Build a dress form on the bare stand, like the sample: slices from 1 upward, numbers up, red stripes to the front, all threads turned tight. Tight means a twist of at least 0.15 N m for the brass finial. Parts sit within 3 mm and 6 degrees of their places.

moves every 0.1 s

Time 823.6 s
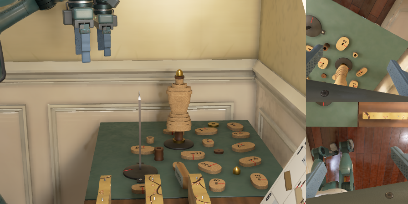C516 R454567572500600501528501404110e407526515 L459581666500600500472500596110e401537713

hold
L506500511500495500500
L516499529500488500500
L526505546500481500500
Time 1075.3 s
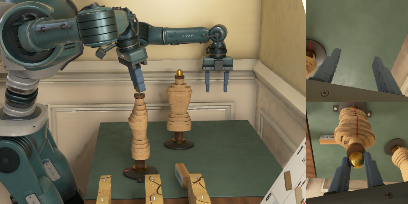C516 R490600615523597511458499591024e470542535 L559625707499600500600501502055e485574721

R500501500
R500502500
R500502500
R500502500
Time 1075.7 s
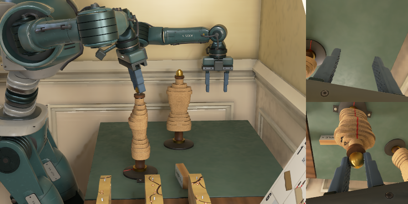C516 R490601615523597511458499591024e470543535 L559625707499600500600501502055e485574721

R500502500
R500502500
R500502499
R500502500
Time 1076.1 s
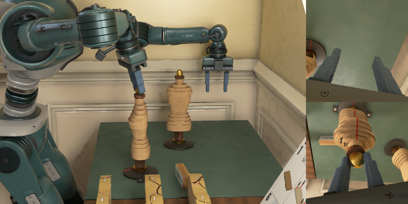C516 R490601615523597511458499591024e470543535 L559625707499600500600501502055e485574721

hold
hold
R500500500
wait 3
R500501499500499500510
R500502499499494501508
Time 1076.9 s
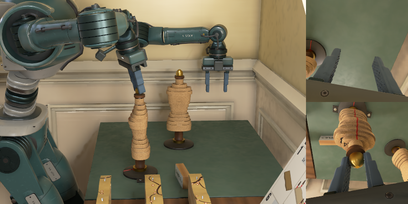C516 R490601615523597512458499591026e470543535 L559625707499600500600501502055e485574721

R500502500495477506500
R499501500490459511500
R499500500487449512500
R499500500487449510485
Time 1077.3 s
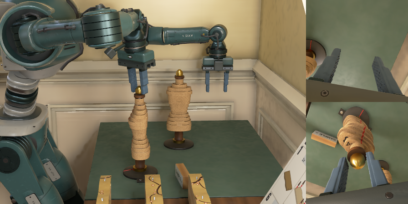C516 R490602615505600507420500560032e473543538 L559625707499600500600501502055e485574721

R499501501492466506500e512496515
hold
hold
R500501499500503500500
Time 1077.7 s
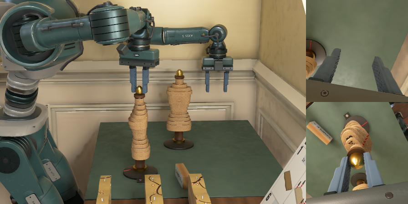C516 R489602615499600501406498533024e476542542 L559625707499600500600501502055e485574721

R500501499500523500504
R500501499500545500500
R500501499500557500500e499494501
R499501500499559500500
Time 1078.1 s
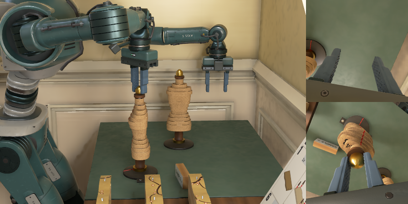C516 R490602615499600501435498576024e476541541 L559625707499600500600501502055e485574721

R499501500499559500500
R499501500500559500500e499495500
R499501500500558500500
R499501500500558500500
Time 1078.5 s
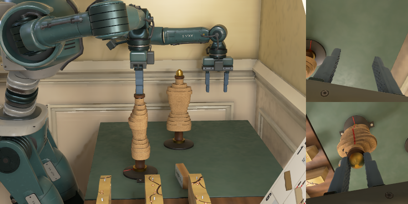C516 R490602615500600501513499599024e475539542 L559625707499600500600501502055e485574721

R499501500500558500500e500494503
R499501500500559500500
R499501500500559500500
R499501500500559501500e500495503
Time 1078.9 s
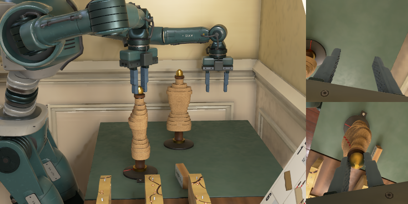C516 R490602615500600500576500565024e475537542 L559625707499600500600501502055e485574721

R499501501500558501500
R500501501500559500500e499492501
R500501501500559500500
R500501501500559500500
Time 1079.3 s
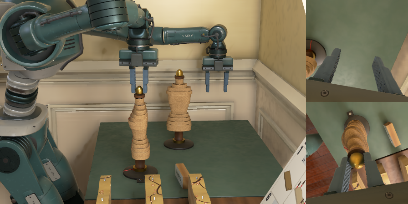C516 R489602615499600500597501476024e475534543 L559625707499600500600501502055e485574721

R500501501500558500500e499494501
R500501501500558500500
R500501501500559500500e498492500
R500501500500559500500
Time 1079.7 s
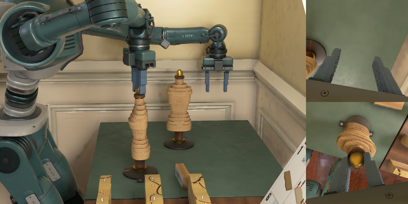C516 R489602615498600500547501412024e474532544 L559625707499600500600501502055e485574721

R500501500500559500500
R501501500500558500500e498492502
R501501500500558500500
R501501500500559500500
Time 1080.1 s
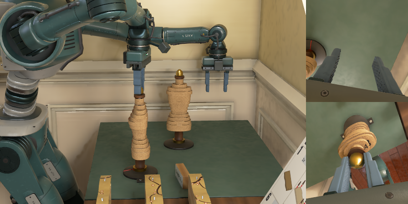C516 R489602615498600501466500406024e474529544 L559625707500600500600500502055e485574721

R501501500500559500500e498492502
R500501500500559500500
R500501499499559500500
R500501499499555500500e498491504
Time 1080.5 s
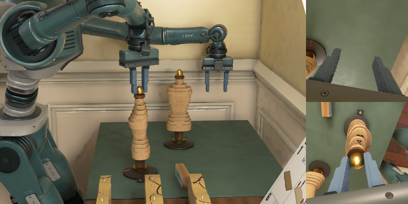C516 R489602616499600501407499463024e473526545 L559625707499600500600501502055e485574721

R500501499500535500500
R500501499500514500500
hold
hold
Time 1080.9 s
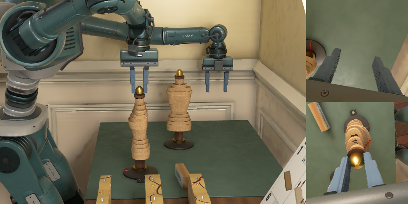C516 R489602616499600501400499494024e472524546 L559625707499600500600501502055e485574721

R500501499499499500510
R500501499499494500508
R500501499500476500500
R500500500501457500500
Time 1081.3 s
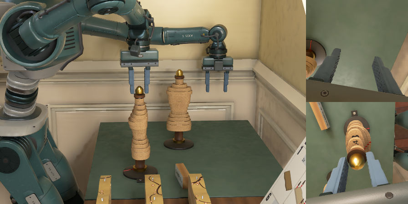C516 R489602615499600501402499480032e473525546 L559625707499600500600501502055e485574721

R500499500500446500500e502507498
R500499500500443500500
R500500501500442500500
R500500500500442500500e502507499
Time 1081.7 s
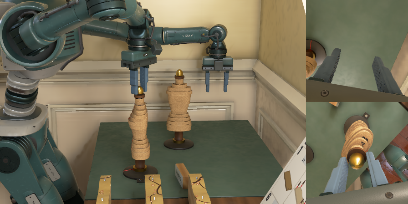C516 R489602615498600501446500416032e474529544 L559625707499600500600501502055e485574721

R500500500500442500500
R500500500500443500500
R500500500500442500500e502506498
R501500499500442500500
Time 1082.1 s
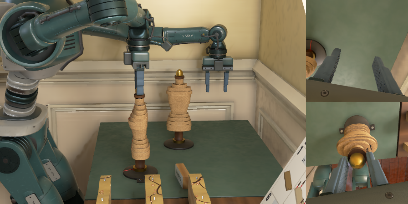C516 R489602615499600500525501403032e474532544 L559625707499600500600501502055e485574721

R500500500500442500500
R500501500500442500500e501506499
R500500500500442500500
R500500500500442500500
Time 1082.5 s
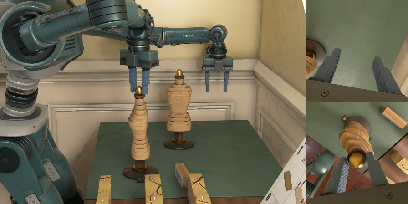C516 R489602615499600500583501444032e475534543 L559625707499600500600501502055e485574721

R500500500500442500500e501505499
R500500500500442500500
R500500500500442500500
R500500500500442500500e501505499
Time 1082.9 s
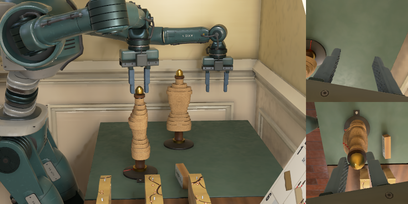C516 R489602615499600500597501524032e475537543 L559625707499600500600501502055e485574721

R500500500500442500500
R500500500500442500500
R500500500500442500500e500504499
R500500500500443500500
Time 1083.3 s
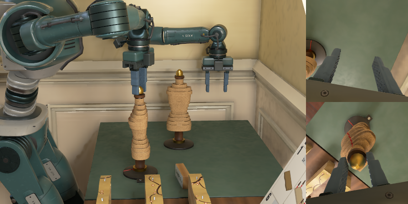C516 R489602615499600500548500588032e476539542 L559625707499600500600501502055e485574721

R500500501501442500500
R500500500501442500500e500505499
R500500500500442500500
R500500500500442500500
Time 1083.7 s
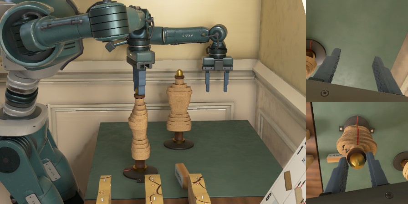C516 R489602615499600501458499591032e476541542 L559625707499600500600501502055e485574721

R500501500500442500500e501505501
R500500500500446500485
R500500500500465500500
R500500500500486500500
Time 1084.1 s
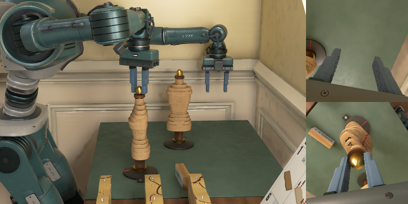C516 R489602615499600501409499542024e476543542 L559625707499600500600501502055e485574721

hold
R500500500500504500500
R500500500500525500500e499496499
R500500500500547500500
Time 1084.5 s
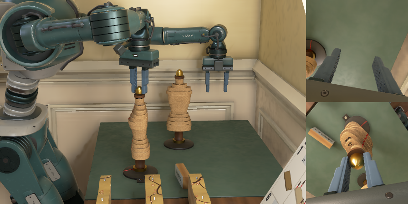C516 R489602615499600501415499552024e476542541 L559625707499600500600501502055e485574721

R500500500500559500500
R500500500500562500500e499494501
R500500500500563500500
R500500500500563500500
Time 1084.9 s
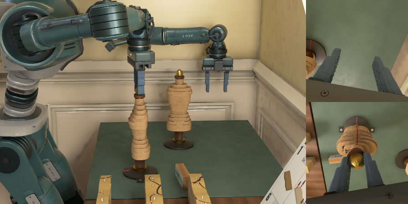C516 R489602615499600501484499599024e476540542 L559625707499600500600501502055e485574721

R500500500500562500500e499493500
R500500500500562500500
R500500500500562500500
R500500500500562500500e500495503
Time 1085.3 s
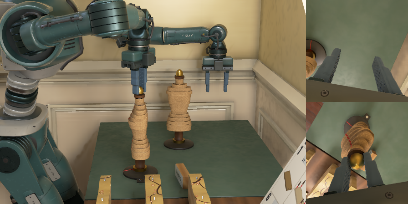C516 R489602615500600501567500575024e475538542 L559625707499600500600501502055e485574721

R500500500500563500500
R500500500500563500500e499492502
R500500500500562500500
R500500500500562500500e499492502
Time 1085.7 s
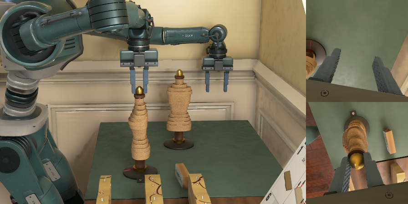C516 R489602615500600500600500506024e475535543 L559625707499600500600501502055e485574721

R500500500500562501500
R500500500500562501500
R500500500500562500500e498492501
R500500500500562500500
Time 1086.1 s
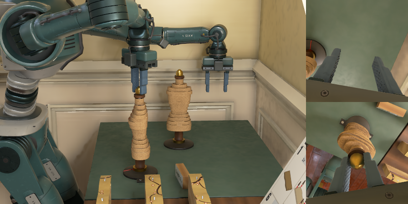C516 R489602615499600500559501419024e475533543 L559625707499600500600501502055e485574721

R500500500500562500500
R500500500500562500500e498492502
R500500500500562500500
R500500500500562500500e498491502
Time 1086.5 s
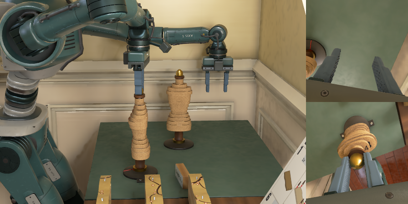C516 R489602615499600500475500403024e474530544 L559625707499600500600501502055e485574721

R500500500500563500500
R500500500500563500500e498490503
R500500500500562500500
R500500500500558500500
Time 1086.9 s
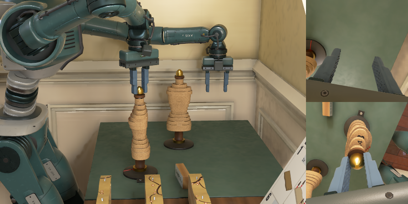C516 R489602615499600501414499449024e473526545 L559625707499600500600501502055e485574721

R500500500500537500500e498494502
R500500500500515500500
hold
hold
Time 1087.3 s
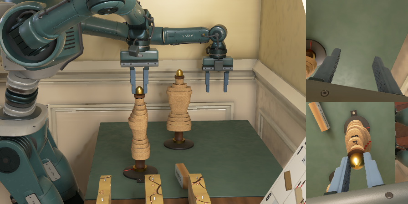C516 R489602615499600501400499492024e473525546 L559625707499600500600501502055e485574721

R500500500500498500510
R500500500500494500508
R500500500500476500500
R500500500500457500500
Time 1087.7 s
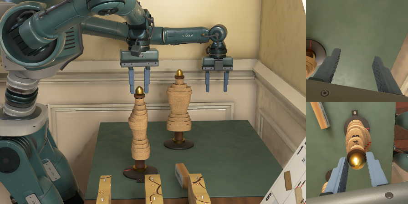C516 R489602615499600501403499477032e473525545 L559625707499600500600501502055e485574721

R500500500500446500500e502507498
R500500500500444500500
R500500500500442500500
R500501500500442500500e502507498
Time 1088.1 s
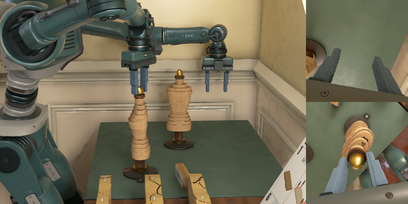C516 R489602615499600501448500415032e474529544 L559625707499600500600501502055e485574721

R500500500500443500500
R500500500500442500500
R500500500500442500500e501507498
R500500499500442500500
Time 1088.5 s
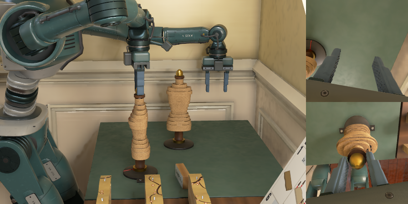C516 R489602615499600500527501404032e474532544 L559625707499600500600501502055e485574721

R500500500500442500500
R500500500500442500500e502506500
R500500500500442500500
R500500500500442500500
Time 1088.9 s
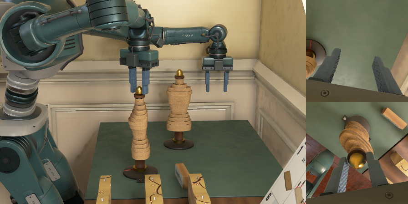C516 R489602615499600500589501455032e475535543 L559625707499600500600501502055e485574721

R500500500500442500500e501504500
R500500500500443500500
R500500500500442500500
R500500500500442500500e501505500
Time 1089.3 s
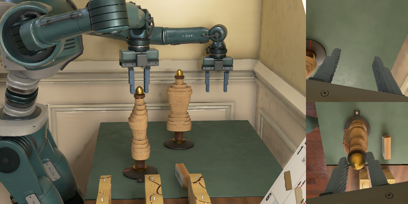C516 R489602615499600500594501535032e475537542 L559625707499600500600501502055e485574721

R500500500500442500500
R500500500500442500500
R500500500500442500500e500505497
R500500500500442500500
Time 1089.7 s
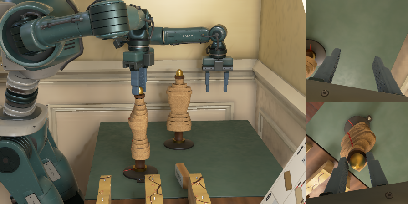C516 R489602615499600500546500589032e476539542 L559625707499600500600501502055e485574721

R500500501501442500500
R500500500501442500500e500504500
R500500500500442500500
R500500500500442500500
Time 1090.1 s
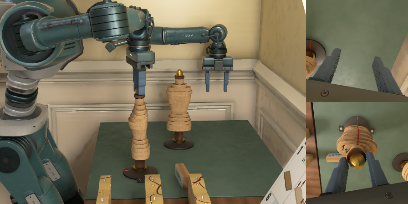C516 R489602615499600501466499594032e476541542 L559625707499600500600501502055e485574721

R500501500500442500500e500504498
R500500500500446500485
R500500500500465500500
hold
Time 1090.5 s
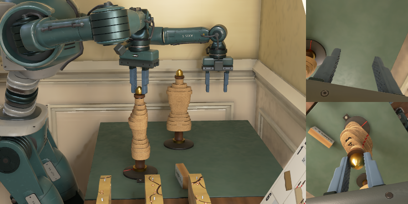C516 R489602615499600500410499543025e476543542 L559625707499600500600501502055e485574721

hold
R500500500500504500500
R500500500500525500500
R500500500500547500504e499495500
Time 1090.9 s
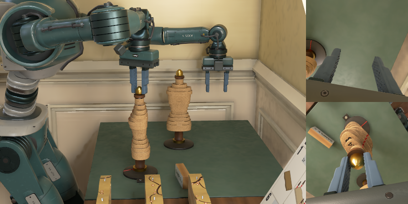C516 R489602615499600500414499551024e476543542 L559625707499600500600501502055e485574721

R500500500500559500500
R500500500500562500500
R500500500500563500500e499494501
R500500500500562500500
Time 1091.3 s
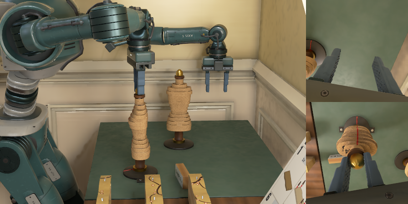C516 R489602615499600501483499598024e476541542 L559625707499600500600501502055e485574721

R500500500500562500500
R500500500500562500500e500494503
R500500500500562500500
R500500500500562500500e499492502
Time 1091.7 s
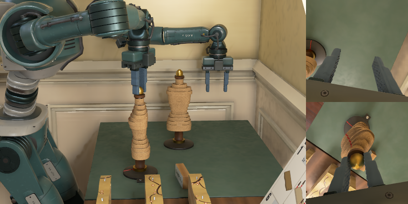C516 R489602615499600501557500582024e475538542 L559625707499600500600501502055e485574721

R500500500500562500500
R500500500500562500500
R500500500500562500500e499493501
R500500500500562500500
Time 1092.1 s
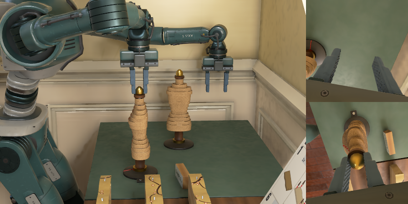C516 R489602615499600500600501497024e475536543 L559625707499600500600501502055e485574721

R500500500500563501500
R500500500500563501500e499493502
R500500500500562500500
R500500500500562500500
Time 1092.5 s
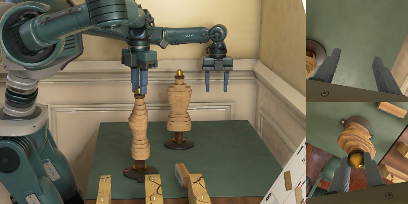C516 R489602615499600500560501420024e475533543 L559625707499600500600501502055e485574721

R500500500500562500500e498492502
R500500500500562500500
R500500500500562500500
R500500500500562500500e498492502
